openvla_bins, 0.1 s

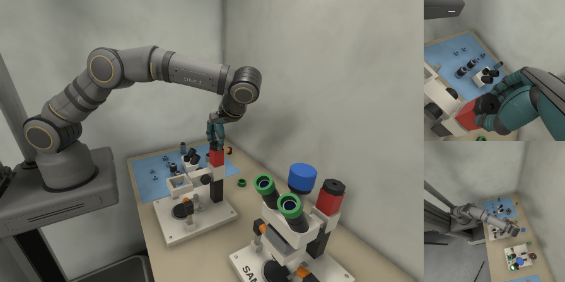R 13 10 598, 1 90 43, -49 -38 79, 31, tips 15 17 104, 17 62 105, 2 60 105. Base. Camera 1284, -1 -90 -44

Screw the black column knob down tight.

128 128 128 127 149 139 49 128 128 128 128 128 128 128 128 128 128 128 128
